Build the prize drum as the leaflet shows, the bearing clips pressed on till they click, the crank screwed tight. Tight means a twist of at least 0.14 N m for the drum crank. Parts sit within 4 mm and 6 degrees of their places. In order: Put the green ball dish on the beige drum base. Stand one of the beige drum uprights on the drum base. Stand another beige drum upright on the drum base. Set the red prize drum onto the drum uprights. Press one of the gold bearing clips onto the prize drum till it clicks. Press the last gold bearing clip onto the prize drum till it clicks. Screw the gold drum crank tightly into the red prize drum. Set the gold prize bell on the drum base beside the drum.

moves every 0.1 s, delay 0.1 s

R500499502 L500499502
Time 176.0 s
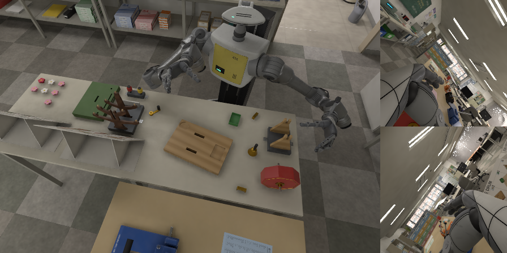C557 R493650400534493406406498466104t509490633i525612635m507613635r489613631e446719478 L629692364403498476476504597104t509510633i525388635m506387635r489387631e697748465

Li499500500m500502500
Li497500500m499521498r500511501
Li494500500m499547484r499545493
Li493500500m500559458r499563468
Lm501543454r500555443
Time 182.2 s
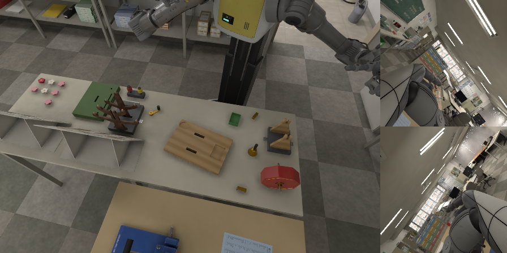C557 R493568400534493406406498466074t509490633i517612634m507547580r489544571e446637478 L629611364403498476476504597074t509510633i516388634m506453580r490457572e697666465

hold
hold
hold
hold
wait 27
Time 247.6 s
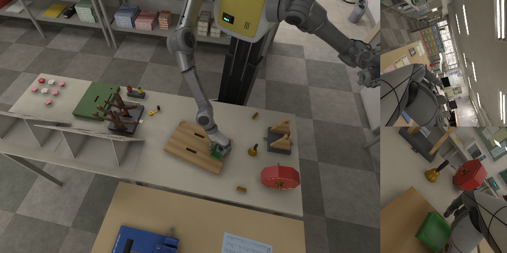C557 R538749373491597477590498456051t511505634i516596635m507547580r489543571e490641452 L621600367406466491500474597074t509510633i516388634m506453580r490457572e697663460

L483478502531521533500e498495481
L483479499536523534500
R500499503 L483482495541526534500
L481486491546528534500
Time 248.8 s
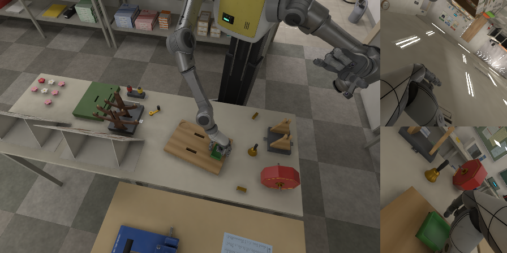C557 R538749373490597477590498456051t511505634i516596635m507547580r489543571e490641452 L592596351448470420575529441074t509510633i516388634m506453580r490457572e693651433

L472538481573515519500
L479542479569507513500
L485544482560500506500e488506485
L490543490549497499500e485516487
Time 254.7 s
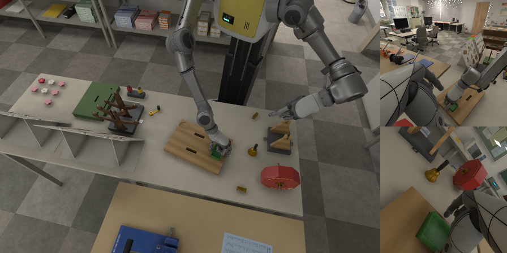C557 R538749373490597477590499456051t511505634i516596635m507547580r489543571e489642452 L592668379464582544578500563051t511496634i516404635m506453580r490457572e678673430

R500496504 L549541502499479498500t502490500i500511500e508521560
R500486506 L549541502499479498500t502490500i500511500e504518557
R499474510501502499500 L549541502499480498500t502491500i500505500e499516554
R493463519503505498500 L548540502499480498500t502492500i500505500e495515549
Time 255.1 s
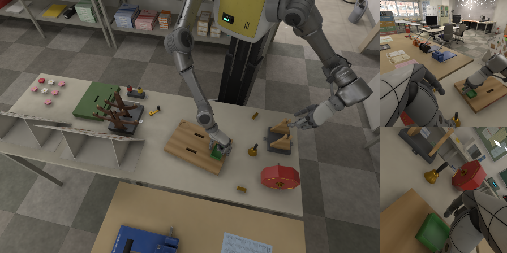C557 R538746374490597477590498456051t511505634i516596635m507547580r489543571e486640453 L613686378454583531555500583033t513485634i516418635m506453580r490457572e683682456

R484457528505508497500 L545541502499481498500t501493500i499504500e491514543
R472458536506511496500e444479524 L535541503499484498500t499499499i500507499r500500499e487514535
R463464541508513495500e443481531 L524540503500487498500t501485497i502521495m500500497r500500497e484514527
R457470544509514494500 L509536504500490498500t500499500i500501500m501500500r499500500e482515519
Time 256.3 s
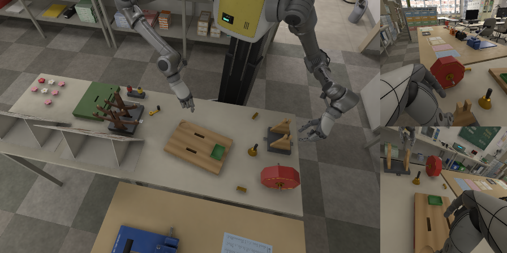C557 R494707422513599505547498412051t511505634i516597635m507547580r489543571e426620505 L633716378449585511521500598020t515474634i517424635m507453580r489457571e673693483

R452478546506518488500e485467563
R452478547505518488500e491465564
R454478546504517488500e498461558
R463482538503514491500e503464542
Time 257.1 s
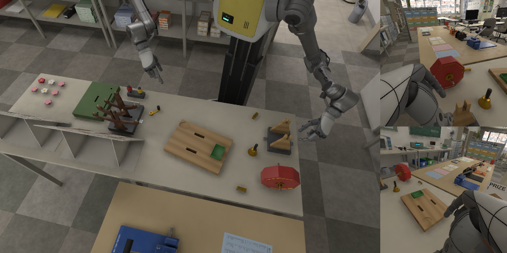C557 R461690455543590501505499400051t511505634i516597635m507547580r489543571e421593548 L633716378449585511521500598020t514474634i517424635m507453580r489457571e673693482

R465483537501511493500
R462481542501511492500 L500498503500500500500
R462481540500510493500
R467483533500508494500
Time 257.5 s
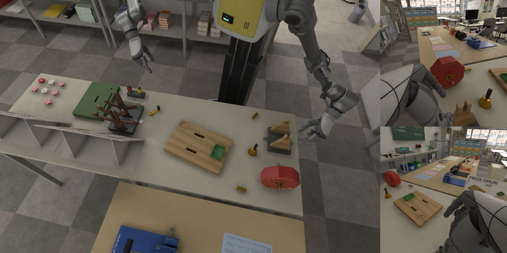C557 R447683469551586494489499401051t511505634i516597635m507547580r489543571e426593570 L633716378449585511521500598020t514474634i517424635m507453580r489457571e673693482

R474486525500506495500
R484491516
R493496507
hold
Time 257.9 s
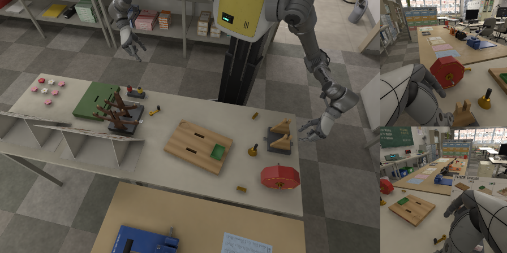C557 R436678480556582488480499402051t511505634i516597635m507547580r489543571e431592582 L633716378449585511521500598020t514474634i517424635m507453580r489457571e673693482

hold
hold
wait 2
R502500500 L502500500
hold
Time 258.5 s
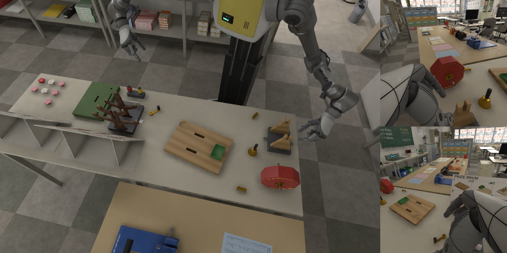C557 R436677480556582489480500402051t511505634i516597635m507547580r489543571e431592583 L633716378449585511521500598020t514474634i517424635m507453580r489457571e673693482

R501499500
hold
hold
L493512501t500499500
L485525501t501496500i500503500
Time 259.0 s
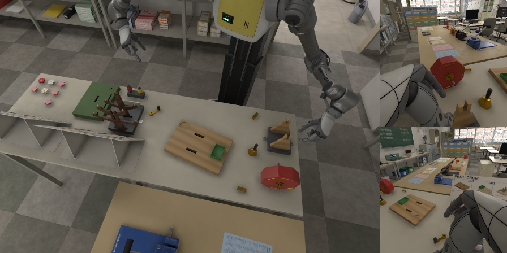C557 R436678480556582489480500402051t511505634i516597635m507547580r489543571e431592582 L633716378449585511521500598020t514474634i517424635m507453580r489457571e673693482

L481531502
L481530503i499503500
L484525504500500501500t501492498i501509498m500500499r500500499
L489518504t500501500i499500500m500500501r500499500
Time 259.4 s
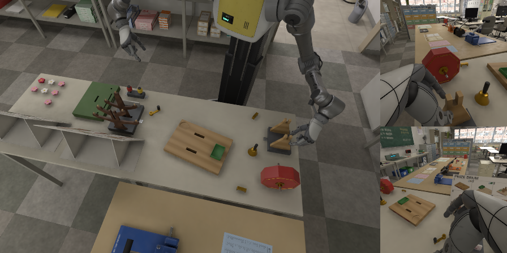C557 R436678480556582489480500402051t511505634i516597635m507547580r489543571e431592582 L625729379448585511521500598014t515470634i516427635m507453580r489457571e667698484

L495510503t500497500i501504500m499500500
L499503501t501486496i502514496m500500498r500499498
Lt500499500i500502500m500500499r500501500
L501500500t499506501i499495501m500500501r500501501
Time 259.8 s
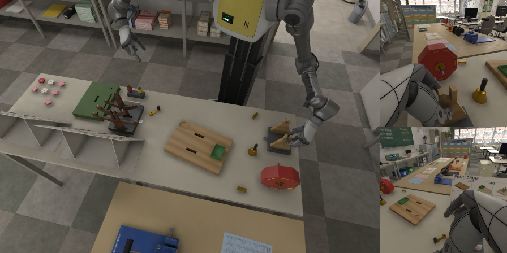C557 R436678480556582489480500402051t511505634i516597635m507547580r489543571e431592582 L622733380448585511521500598002t517463632i518436633m506453579r489456570e663700485

Lt498510502i498491502
Lt499504501i499497501m500500501
Lt501496501i500503501
Li500505500
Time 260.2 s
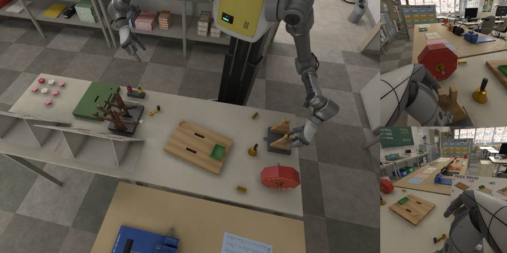C557 R436678480556582489480500402051t511505634i516597635m507547580r489543571e431592582 L622733380448585511521500598014t515471634i516429635m507453580r489457571e663700485

Lt501495500i500506500
Lt501495500i501507500
Lt501495500
Li501506500
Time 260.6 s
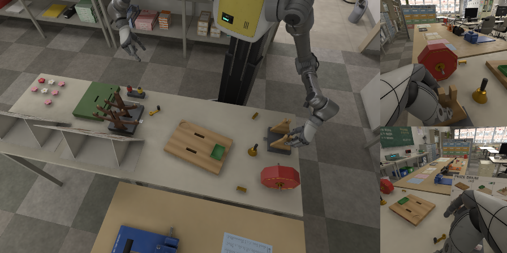C557 R436678480556582489480500402051t511505634i516597635m507547580r489543571e431592582 L622733380448585511521500598004t516465634i517436636m507453580r489457571e663700485

Lt501494498i501508497
Lt502481493i503521491m500500497r500499497
Lt504469486i506531484r500500497
L501497501t504465484i507532483m500500496r500500497
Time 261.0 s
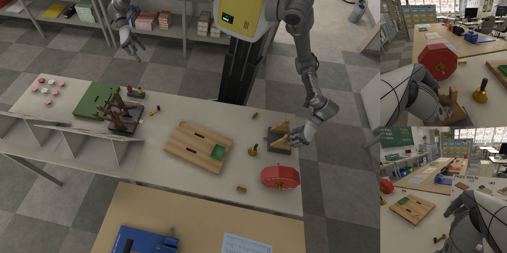C557 R436678480556582489480500402051t511505634i516597635m507547580r489543571e431592582 L622733380448585511521500598001t516463634i517439635m507453579r489456570e663700485

L501487501t504465484i507533483m500500497r500500497
L500474500t504466484m500500497r500500497e504497496
L492462500500501500500t504466484m500500497r500500497e505497491
L481454499500502500500t504466484i507533482m500500497r500500497e505498485
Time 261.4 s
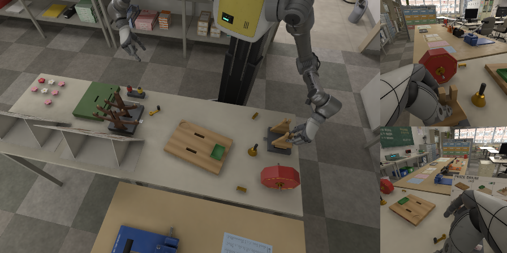C557 R436677480556582489480500402051t511505634i516597635m507547580r489543571e431592582 L622726380448585511521500598000t516462634i517439636m507453575r489456566e664699485

L466456498500502500500t504467484m500500497r500499497e499503477
L452462497500503500500t504467484m500500497r500499497e489508470
L444470495500503500500t504467484m500500497r500499497
L440476494500504501500t504467485m500500497
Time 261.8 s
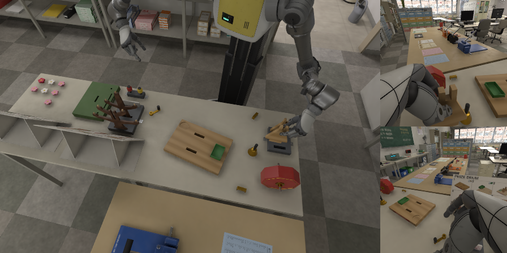C557 R436678480556582489480500402051t511505634i516597635m507547580r489543571e431592582 L605708379449585513524500597000t517462634i517439636m507452572r489456562e663700476

L438482495500504501500t504467485m500500497r500499499
L438487496500504501500t504467485m500499498r499498499
R502499501500501500500 L437491497500504501500t504467484m500499498e459512468
L436494498500504501500t504467484e455511470
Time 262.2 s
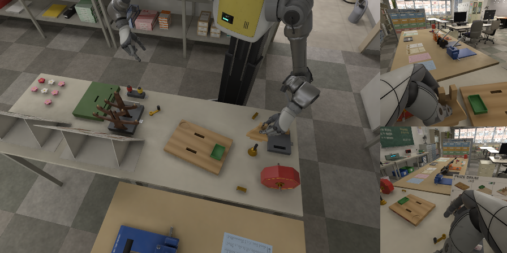C557 R436678480556582489480500402051t511505634i516597635m507547580r489543571e431592582 L578702377449585516529500596001t517462634i517439636m507452568r489454560e651705460

R501499501500500500500 L435496499500504500500t504467484e454509474
L436500499499504500500t504467485e454506477
L436503499499504501500t504467485
L437506499500503501500t504467485
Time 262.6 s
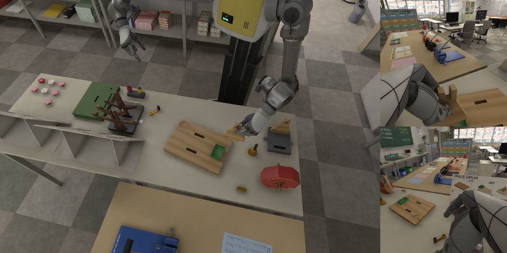C557 R436678480556582489480500402051t511505634i516597635m507547580r489543571e431592582 L550701376450585519535500594001t517462634i517439636m507451568r488453560e632709449

L438509498500503501500t504467485
L438514497499504501500t504467485
L440519497499503501500t504467485e473495483
L445525497500502500500t504467485e480494483
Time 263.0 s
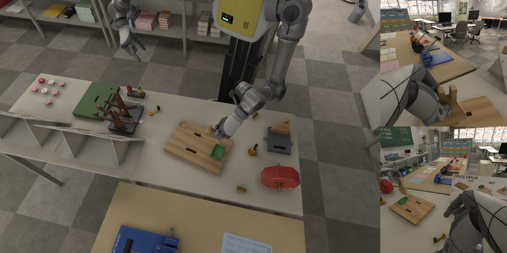C557 R436678480556582489480500402051t511505634i516597635m507547580r489543571e431592583 L522706376451584522541500591001t517462634i517439636m507451568r488453560e613709443

L455531497500502500500t503467485e488494484
L466534498499502501500t503467485e490496492
L480533498t503467485e493500501
L491528500t503467485
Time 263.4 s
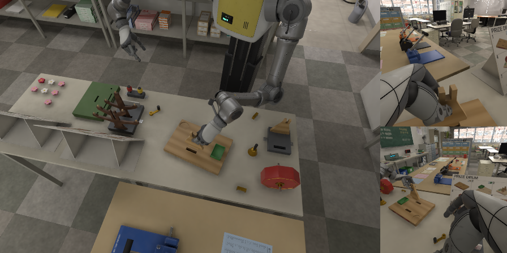C557 R436678480556582489480500402051t511505634i516597635m507547580r489543571e431592583 L504720375453585523544500590001t517462634i517439636m507451568r488453560e606707437

L499517500500500501500t503467485
L502506500t503467485
Lt503467485
Lt503467485
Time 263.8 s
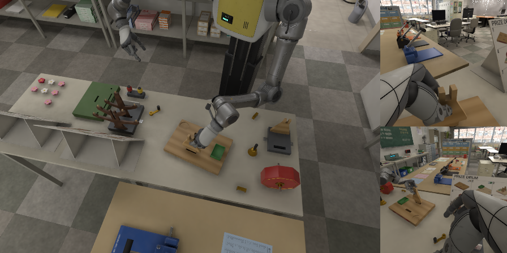C557 R436678480556582488480500402051t511505634i516597635m507547580r489543571e431592583 L502726375452585523544500590001t517462634i517439636m507451568r488453560e605707438

Lt503467485
Lt503467485
L502499500t503467485
Lt503467485
L502499499t503467485
Lt503467485
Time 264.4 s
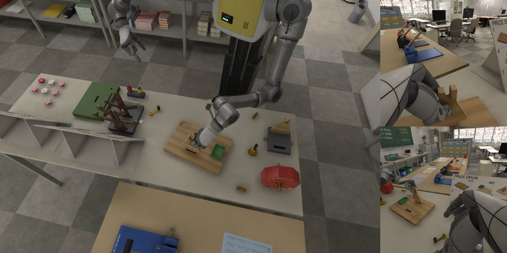C557 R436678480556582488480500402051t511505634i516597635m507547580r489543571e431592583 L502726375452585523544500590001t517462634i517439636m507451568r488453560e605708438

Lt503467485
Lt503467485i507534482
L502500501499499501500t503467485
L502502502499498502500t503467485e504501503
L502504503499498503500t503467485e506501502
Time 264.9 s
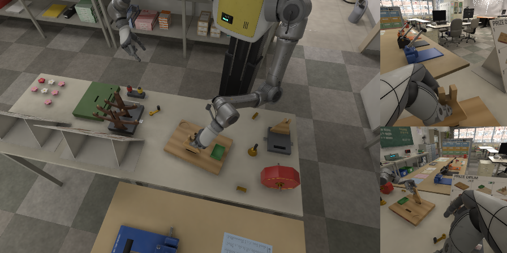C557 R436678480556582489480500402051t511505634i516597635m507547580r489543571e431592583 L502726375452585522543501590001t517462634i517439636m507451568r488453560e606708439

R502499500 L502505502t503467485e504500500
L501505501t503467485e502500499
L501505500t503467485e501499497
L501505500500499500500t503467485e502499497
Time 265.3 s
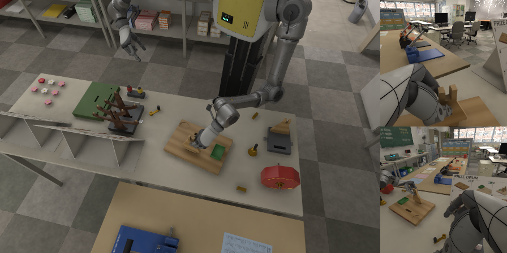C557 R436678480556582488480500402051t511505634i516597635m507547580r489543571e431592583 L502728375449584521542503591001t517462634i517439636m507451568r488453560e608708439

L502505500t503467485
L502505500t503467485
L501504501t503467485
L501504501t503467485
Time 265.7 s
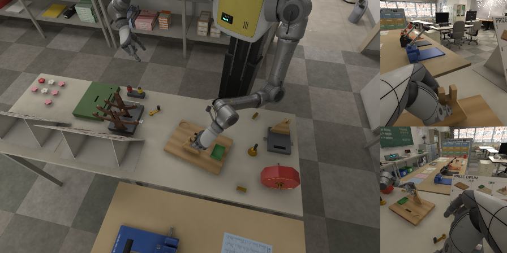C557 R436678480556582488480500402051t511505634i516597635m507547580r489543571e431592583 L502731375449584520541503591001t517462634i517439636m507451568r488453560e609708439

L502505500t503467485
L502503500t503467485
Lt503467485
Lt503467485
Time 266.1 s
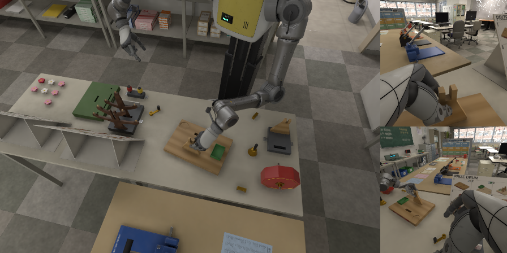C557 R436678480556582488480500402051t511505634i516597635m507547580r489543571e431592583 L502733375449584520541503591001t517462634i517439636m507451568r488453560e609708440

Lt503467485
L501501500t502470487i506531484
Lt501486495i503515494
Lt500501500i499500500
Li500499500
L501500500i499499500
L501499501t500500499
L502497501t500501500i500499500
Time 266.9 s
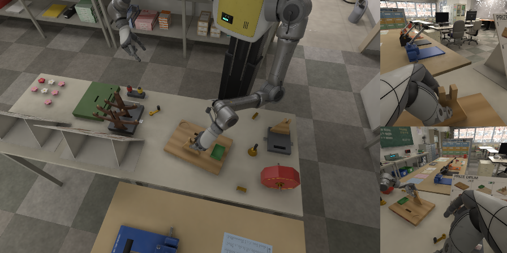C557 R436678480556582488480500402051t511505634i516597635m507547580r489543571e431592583 L502733375449584520541503591004t516464634i517437636m507451568r488453560e609708440

L502497501t499505499i499494499m500500502r500501502
L502496500t498509500i499490499r500502505
L506490499t498510500i499488499m500501507r501503507
L513480496t499506500i500493500m500503507r501502507
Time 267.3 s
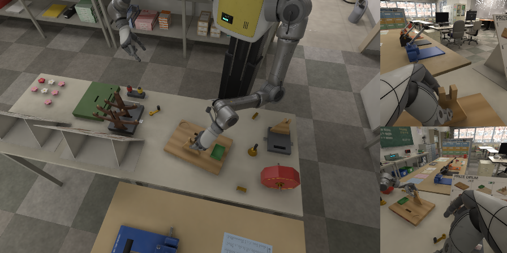C557 R436678480556582488480500402051t511505634i516597635m507547580r489543571e431592583 L502732375449584520541503591011t515469633i517432635m507451569r489454562e609708440

L526473496t500502500m500501508r500501506
L539469498500499500500m500499504r500500504
L552472503m500499504
L561479508501498500500
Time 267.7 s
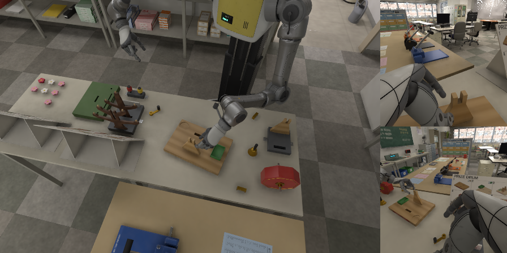C557 R436678480556582489480500402051t511505634i516597635m507547580r489543571e431592583 L512722374449584520540503592020t514475634i517424635m507453577r489457570e617707438

L565486512501498499500
L566491513501498499500
L566493513501498500500
L567494512501497500500
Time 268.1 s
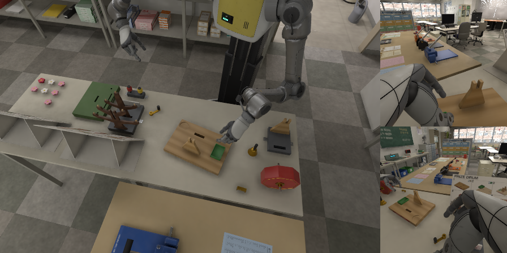C557 R436678480556582488480500402051t511505634i516597635m507547580r489543571e431592583 L539715378449584518537502593020t514474634i517424635m507453580r489456571e639706444

L568495510500497499500
L568495507500497499500
L568495506501497499500
L568495507501497499500
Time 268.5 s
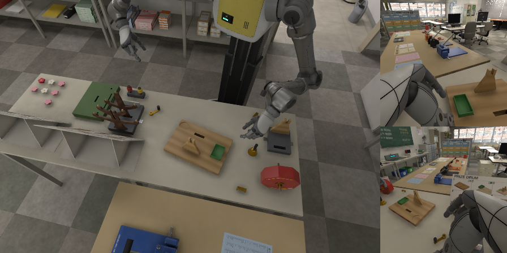C557 R436678480556582488480500402051t511505634i516597635m507547580r489543571e431592582 L567713381448584516532502595020t514474634i517424635m507453580r489456571e662699457

L567495509501497500500
L566495512501498500500
L566495515500498499500
L565495517500497499500
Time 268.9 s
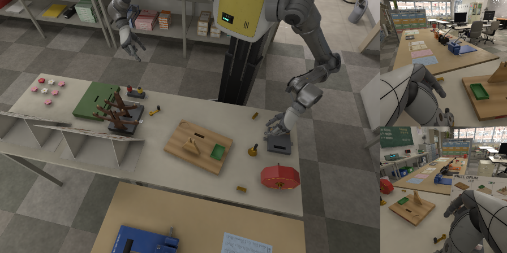C557 R436678480556582488480500402051t511505634i516597635m507547580r489543571e431592582 L596711385448584515529501596020t514474634i517424635m507453580r489456571e683684471

L563496521501497500500
L562497525501497500500
L557500526
L550504524500498499500
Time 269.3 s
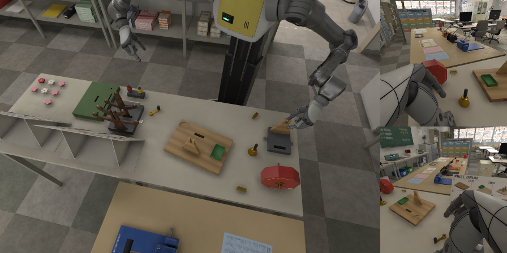C557 R436678480556582488480500402051t511505634i516597635m507547580r489543571e431592582 L623709393448585513524501597020t514474634i517424635m507453580r489456571e698664489

L535512519e504479524
L517519513
L506516507
L501508503
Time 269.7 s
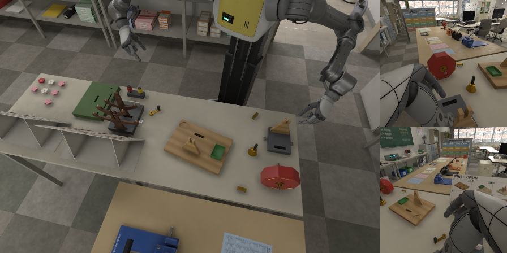C557 R436678480556582488480500402051t511505634i516597635m507547580r489543571e431592582 L638714401449585511523501597020t514474634i517424635m507453580r489456571e700653500

hold
hold
L501499501500499500500
hold
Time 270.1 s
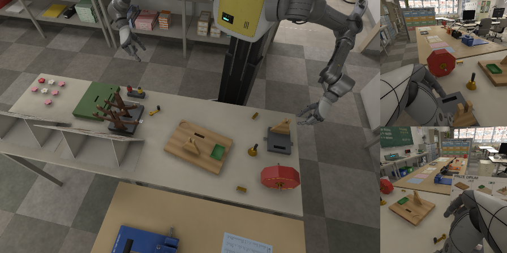C557 R436678480556582489480500402051t511505634i516597635m507547580r489543571e431592582 L638716402449585512523500597020t514474634i517424635m507453580r489456571e700654501

L498503501t500499500i500501500
L491514502
L485525504t501491498i501509498m500500499r500500499
L482530505t500500501i500501500m500500501r500500501
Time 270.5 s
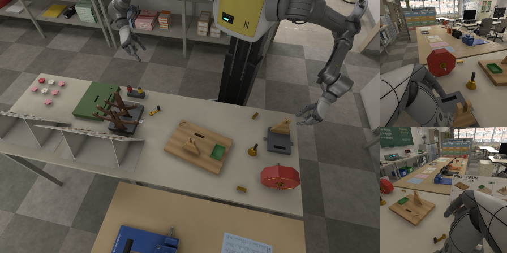C557 R436678480556582489480500402051t511505634i516597635m507547580r489543571e431592582 L637718402449585511522500598019t515474634i517425635m507453580r489456571e699657501

L482530505501499500500t500501501
L485525504t500490498i501509498m500500499r500500499
L490517503t500499500i499500500m499500500r500500499
L495508501t500493499i500505499
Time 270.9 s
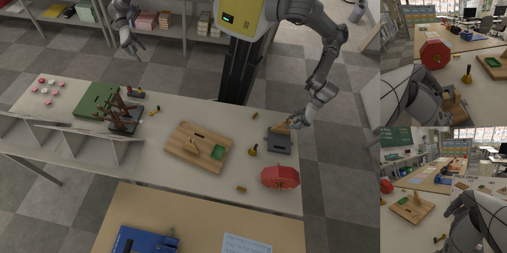C557 R436678480556582489480500402051t511505634i516597635m507547580r489543571e431592582 L629731404448585512521499598014t515471634i517428635m507453580r489456571e692669502

Lt499506502i499494502m500500501r500500501
L501500501t499503501i499497501
hold
hold
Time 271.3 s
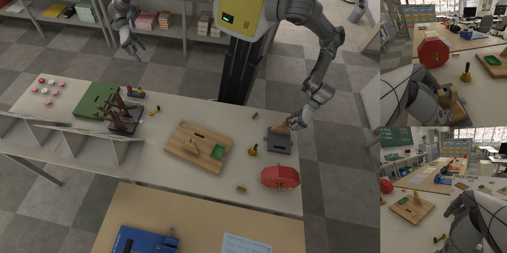C557 R436678480556582489480500402051t511505634i516597635m507547580r489543571e431592582 L628733404448585512521499598013t515470634i517429635m507453580r489456571e690671503

Lt500498500
Lt501495500i500504500
Lt501494500
Lt501495500i501505500
Lt501496500i501505500
